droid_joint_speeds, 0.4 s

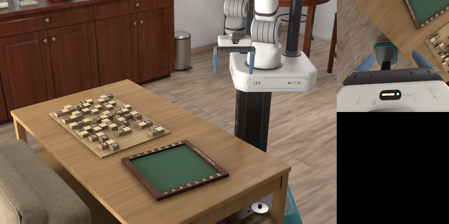R joints 24 13 115 0 52 -24, 462 -178 274, 0 0 -100, 0 -100 0, 110. Torso joints 562. Base. Camera 1980 -355 835, -90 -3 -43, -3 100 -2

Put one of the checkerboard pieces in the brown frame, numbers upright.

[-0.01, -0.03, 0.03, -0.01, -0.01, 0.03, 0.00, 0.000, 0.027, 0.004, -0.649]
